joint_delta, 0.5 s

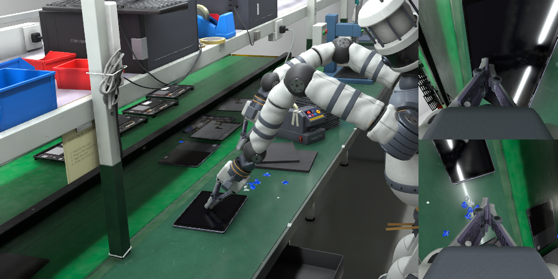R joints 131 10 51 75 -57 -41 -26, 554 -4 143, 36 31 -88, 92 -27 28, 0. L joints 135 4 5 96 33 14 -122, 563 221 32, 61 4 -79, -79 -7 -61, 0. Torso joints 424. Camera -138 1653 800, 41 -85 -33, -90 -42 -4

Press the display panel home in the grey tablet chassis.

R498498502494501497497500 L469506507480488512504500
